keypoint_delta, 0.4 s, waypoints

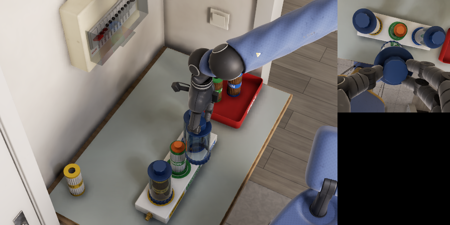R 76 1238 979, 0 100 4, 35 -4 94, 32, tips 0 -27 176, 15 29 178, -15 25 177. Camera 2472, -1 77 63, 100 1 0

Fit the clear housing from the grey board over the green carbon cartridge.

R440490549513500514487500490t500528488i500476492m500481493
